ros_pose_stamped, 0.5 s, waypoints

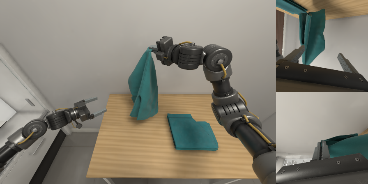R 675 -69 579, 82 55 -16, 7 -37 -93, 4. L 561 226 297, 63 -75 -17, 77 64 0, 110. Base. Head 0 42. Camera 134 0 778, 74 0 -67, 0 -100 0
right_pose: {position: {x: 0.6748, y: -0.0694, z: 0.5792}, orientation: {x: -0.723, y: 0.237, z: -0.402, w: 0.509}}
right_gripper: {position: 0.0041}
left_pose: {position: {x: 0.5611, y: 0.2264, z: 0.2966}, orientation: {x: 0.323, y: 0.694, z: -0.272, w: 0.583}}
left_gripper: {position: 0.1100}
base: {forward: 0.0000, left: 0.0000, turn_left: 0.000}
head: {pan: 0.001, tilt: 0.733}

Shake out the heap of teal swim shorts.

right_pose: {position: {x: 0.6676, y: -0.0733, z: 0.5766}, orientation: {x: -0.750, y: 0.063, z: -0.469, w: 0.462}}
right_gripper: {position: 0.0000}
left_pose: {position: {x: 0.5608, y: 0.2266, z: 0.2968}, orientation: {x: 0.321, y: 0.694, z: -0.272, w: 0.585}}
head: {pan: -0.002, tilt: 0.735}
